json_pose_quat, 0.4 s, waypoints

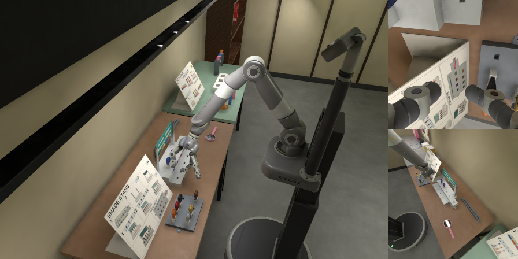R 588 237 1028, 23 52 -83, -96 0 -27, 29, tips 0 -27 176, 30 119 162, 0 25 178, -30 125 157. Base. Camera 76 1270 2100, 31 -75 -58, -92 -40 3
{"arm": {"position": [0.588, 0.237, 1.028], "rotation": [0.279, -0.702, 0.648, 0.097], "gripper": 0.029, "thumb": [0.000, -0.027, 0.176], "index": [0.030, 0.119, 0.162], "middle": [0.000, 0.025, 0.178], "ring": [-0.030, 0.125, 0.157]}, "base": [0.000, 0.000, 0.000]}

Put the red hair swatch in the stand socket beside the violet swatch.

{"arm": {"position": [0.515, 0.378, 1.001], "rotation": [0.276, -0.699, 0.653, 0.100], "thumb": [0.000, -0.028, 0.176], "index": [0.030, 0.124, 0.156], "ring": [-0.030, 0.126, 0.156]}}
